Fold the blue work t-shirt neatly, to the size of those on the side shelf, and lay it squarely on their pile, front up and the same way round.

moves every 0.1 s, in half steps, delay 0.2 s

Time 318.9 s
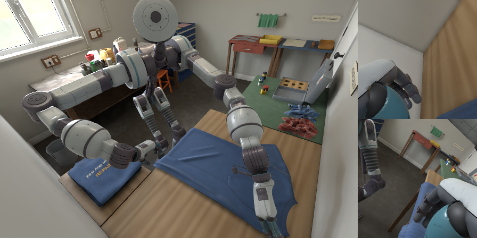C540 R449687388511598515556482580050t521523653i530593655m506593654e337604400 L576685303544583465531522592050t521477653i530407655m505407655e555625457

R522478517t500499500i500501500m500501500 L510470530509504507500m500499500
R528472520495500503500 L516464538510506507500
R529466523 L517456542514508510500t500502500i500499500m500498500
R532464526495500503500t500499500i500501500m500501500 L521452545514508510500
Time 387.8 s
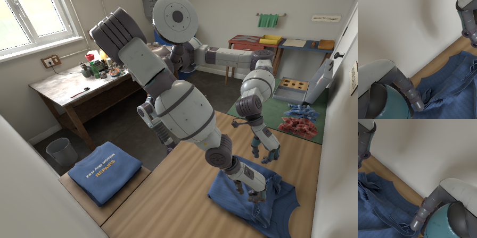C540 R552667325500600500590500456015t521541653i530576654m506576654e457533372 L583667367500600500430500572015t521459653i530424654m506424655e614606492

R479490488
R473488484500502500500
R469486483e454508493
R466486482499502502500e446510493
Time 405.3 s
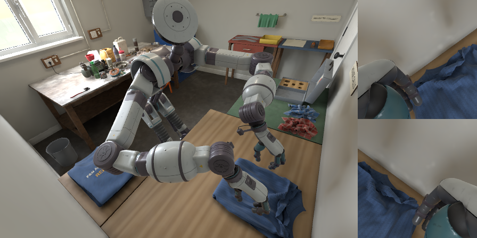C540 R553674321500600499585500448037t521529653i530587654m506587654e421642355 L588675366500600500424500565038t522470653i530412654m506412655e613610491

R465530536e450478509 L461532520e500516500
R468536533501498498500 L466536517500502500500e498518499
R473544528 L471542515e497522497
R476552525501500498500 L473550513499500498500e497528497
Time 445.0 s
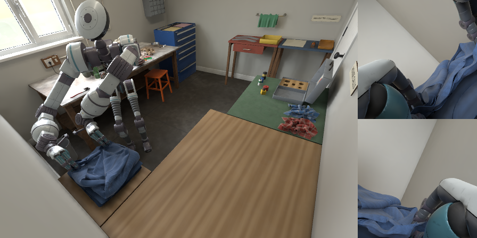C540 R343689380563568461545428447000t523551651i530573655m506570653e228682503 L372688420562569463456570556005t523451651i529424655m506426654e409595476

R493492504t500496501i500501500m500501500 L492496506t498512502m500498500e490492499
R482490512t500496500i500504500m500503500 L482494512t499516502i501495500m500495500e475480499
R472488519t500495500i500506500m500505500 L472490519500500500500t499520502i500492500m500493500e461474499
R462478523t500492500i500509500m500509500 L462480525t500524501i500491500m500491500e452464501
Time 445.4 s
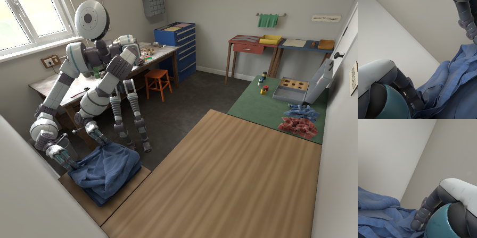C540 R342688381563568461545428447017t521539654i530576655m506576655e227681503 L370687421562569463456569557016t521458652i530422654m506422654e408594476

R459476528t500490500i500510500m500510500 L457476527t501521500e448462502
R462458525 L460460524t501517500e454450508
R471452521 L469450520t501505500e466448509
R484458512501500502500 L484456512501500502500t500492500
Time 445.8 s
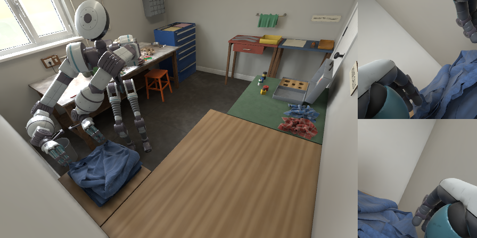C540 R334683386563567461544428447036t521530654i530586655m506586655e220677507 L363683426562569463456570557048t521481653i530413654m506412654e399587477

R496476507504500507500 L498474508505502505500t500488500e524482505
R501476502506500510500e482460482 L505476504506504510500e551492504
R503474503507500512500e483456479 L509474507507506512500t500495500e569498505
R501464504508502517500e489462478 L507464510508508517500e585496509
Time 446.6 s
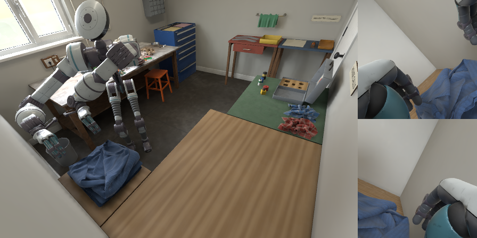C540 R331668389551579465553439441040t521528654i530588655m506588655e211662504 L361668430549580465451558565040t521473653i530412654m506412654e413578480

R505458504511504522500 L516456511511510520500
R508458502511502522500 L518456509511510520500e573466535
R510458503513502520500 L521454508514510518500
R510458501514502518500 L523456506514510518500
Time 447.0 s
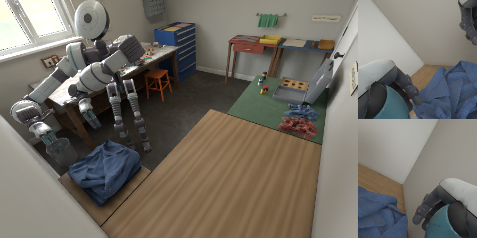C540 R331660390538588471559452435040t521528654i530588655m506588655e213658497 L363659433535589469449545573040t521473653i530412654m506412654e430572485

R513458497513502520500 L526456505514510516500
R516462496513502520500 L528460504516510517500
R518460495515502519500 L528460504517510515500e572484545
R518460495515500519500 L531458502517510515500
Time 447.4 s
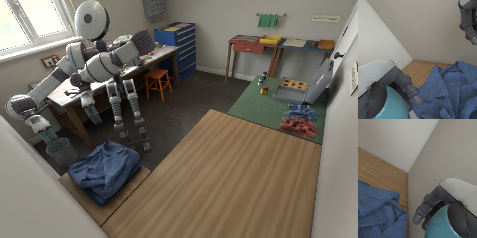C540 R333652390526594479563467430040t521528654i530588655m506588655e218652487 L368650434522595477449531580040t521473653i530412654m506412654e445567493

R520460495514500518500 L531458500517510515500e574504546
R521462493514500518500 L535462500518510516500e574514546
R521462491514502518500 L536462498519510514500e565512543
R521466493514500516500 L534464499515510513500e549506539
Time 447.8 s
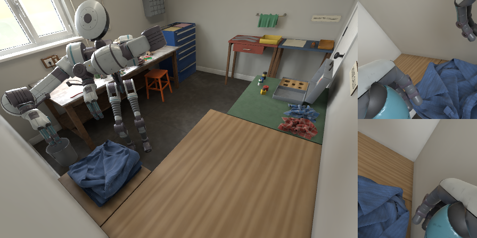C540 R336644390513599489566483427040t521528654i530588655m506588655e228646476 L374642435510599487453516587040t521473653i530412654m506412654e460565501

R516472496511500513500 L527472499512508510500e540500534
R509478496507500510500 L519478499508506508500
R507484498504500507500 L511484499507504506500
R503492497503502505500 L506492500
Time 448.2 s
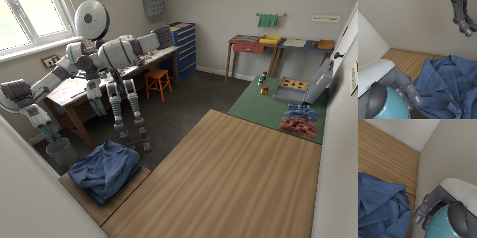C540 R340638389503600498567497426040t521528654i530588655m506588655e237639467 L380635435502600498458503591040t521473653i530412654m506412654e471567509

hold
hold
hold
L511500511t500502500i500497500m500497500
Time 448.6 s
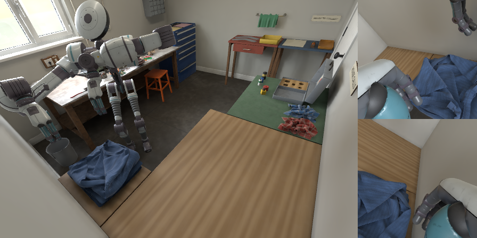C540 R340636389500600500567500425040t521528654i530588655m506588655e241637465 L381634435500600500459500591040t521473653i530412654m506412654e473567511

L526500524
L545500538t500506500i500494500m500494500
L556500545t500502500i500498500m500498500e551502554
L563500551t500505500i500496500m500496500e555506561
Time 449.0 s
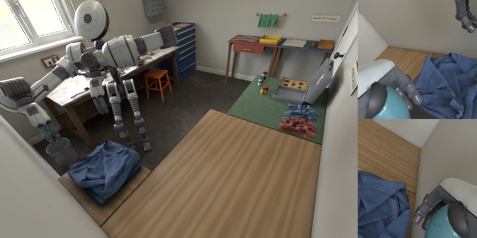C540 R340636389500600500567500425040t521528654i530588655m506588655e241637465 L384634438500600500459500591045t521474653i530409654m506409654e476567514

L559500550t500502500i500499500m500499500e553506563
L549502541t500505500i500495500m500495500e545508554
L536500529t500507500i500493500m500493500e528504539
L518500516t500508500i500492500m500492500
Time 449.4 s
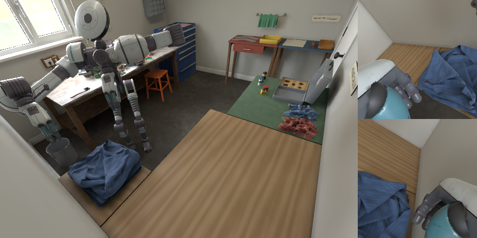C540 R340636389500600500567500425040t521528654i530588655m506588655e241637465 L397634448500600499459501591053t521479653i530406654m506405654e487569525

hold
hold
R500500500
R502500499
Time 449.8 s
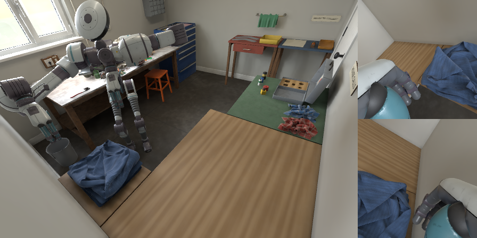C540 R340636389500600500567500425040t521528654i530588655m506588655e241637465 L400634451500600500459500591069t521487653i530397654m506397654e492569531

R508506494499498502500t500499500i500501500m500501500
R516516486497498503500
R526526474495500505500t501498500i500502500m500502500
R535534464494500507500t501499500i500501500m500501500 L501500498
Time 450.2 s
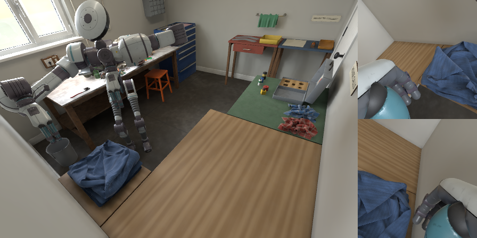C540 R341637388499600500567500426041t521528653i530589655m506589655e241637464 L400634451500600500459500591069t521487653i530397654m506397654e491569531

R547542457492498508500t500496500i500503500m500504500
R555550451489498509500t500499500i500501500m500501500
R559552446489498509500t500496500i500503500m500503500
R559552444489498511500t500499500i500501500m500500499
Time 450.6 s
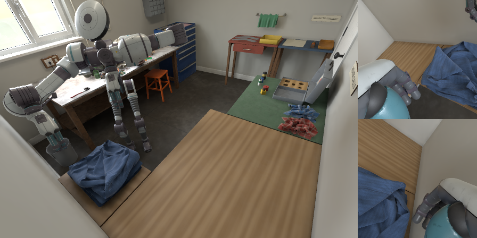C540 R349645380494600495568500426046t521525653i530591655m506592655e249639461 L400634451500600500459500591069t521487653i530397654m506397654e491569530

R557552445487498511500t500496500i500504500m500504500e559502483
R556552447487498509500t500499500i500501500m500501500
R548546453490498507500t500496500i500503500m500504500
R542540462490498507500t500499500i500501500m500501500
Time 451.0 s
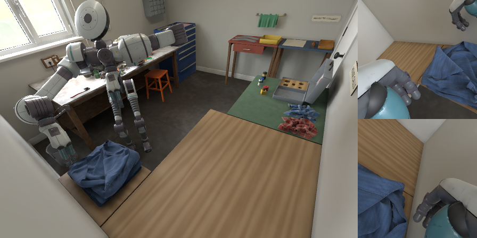C540 R360656368487598488569501427051t521522653i530594655m506594655e262640457 L400634451500600500459500591069t521487653i530397654m506397654e491569530

R531528469490500506500t500496500i500504500m500504500
R522520479493500504500t500495500i500505500m500504500
R511510489m500504500
hold
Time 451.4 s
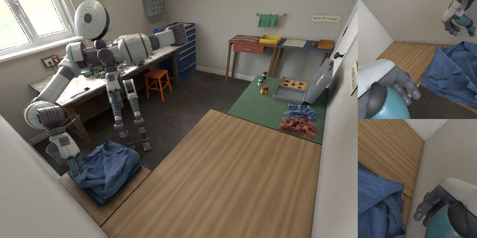C540 R368663360482597483569501428057t521519653i530597655m506597655e272641455 L400634451500600500459500591070t521487653i530397654m506397654e491569530

hold
hold
R502508494
R505518489t500501500i500498500m500498500
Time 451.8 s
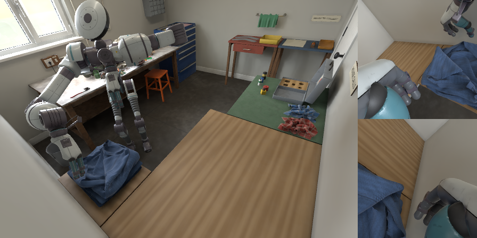C540 R369664359481597482569500428064t521516653i530600655m506600655e274641454 L400634451500600500459500591070t521487653i530397654m506397654e491569531

R509532484
R510542480t500503500
R508556477i500499500
R508564479t501507499i500496499m500498499
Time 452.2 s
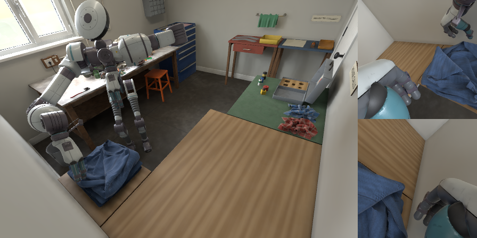C540 R370668357481597482569500428061t521517653i530599655m506598655e275642454 L400634451500600500459500591070t521487653i530397654m506397654e491569531

R506562487t501500500i500499500m500499500e507520504
R502552492t500505500i500496500m500497500
R499540498t500498500i500501500m500499500
R500528500
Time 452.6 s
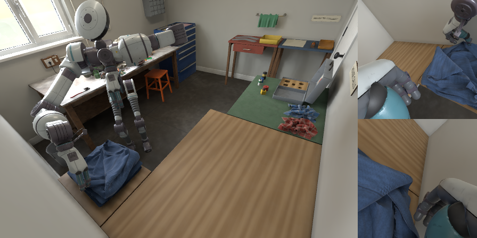C540 R372681353481597482569500428056t522521653i530596654m506597654e279646455 L400634451500600500459500591070t521487653i530397654m506397654e491569531

R499516502m500501500
hold
hold
Rt500502500i500499500m500498500
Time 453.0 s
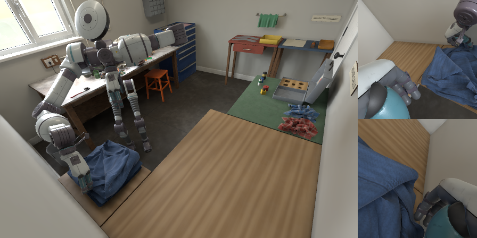C540 R371686353481597482569500428057t521520653i530597654m506596654e279649456 L400634451500600500459500591070t521487653i530397654m506397654e491569531

Rt500505500i500495500m500495500
Rt500509500i500492500m500492500
Rt500511500i500490500m500490500
Rt500510500i500489500m500489500
Rt500509500i500489500m500490500
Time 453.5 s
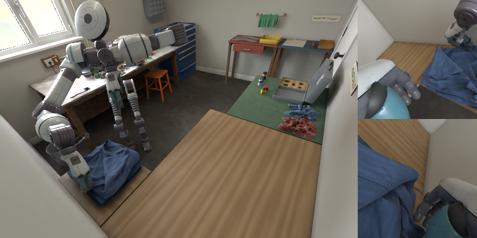C540 R371686353481597482569500428048t522524653i530592654m506592654e279649456 L400634451500600500459500591070t521487653i530397654m506397654e491569531

Rt500502500i500496500m500495500
Rt500503500i500496500m500497500
Rt500503500
Rt500499500i500501500
